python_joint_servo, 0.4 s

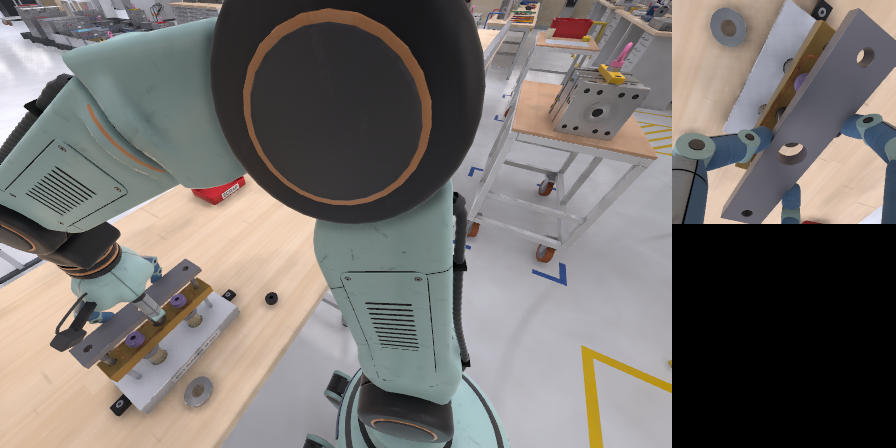R joints -12 -2 110 -6 54 21, 407 67 1043, 14 -2 -99, 98 -11 15, 69, tips 0 -19 143, 43 34 146, -43 34 147. Torso joints 216. Base. Head -66 45. Camera 9 135 1467, 29 -65 -70, -92 -40 0
arm.servo_j([-0.201, -0.028, 1.925, -0.109, 0.936, 0.362])
arm.gripper.move(0.069)
arm.move_thumb(0.000, -0.019, 0.143)
arm.move_index(0.043, 0.034, 0.146)
arm.move_middle(-0.043, 0.034, 0.147)
torso.move(0.216)
base.move(0.000, 0.000, 0.000)
head.move(-1.156, 0.777)

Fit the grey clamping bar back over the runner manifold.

arm.servo_j([-0.195, -0.006, 1.902, -0.099, 0.957, 0.350])
arm.gripper.move(0.055)
arm.move_thumb(0.000, 0.015, 0.117)
arm.move_index(0.029, 0.005, 0.143)
arm.move_middle(-0.030, 0.004, 0.144)
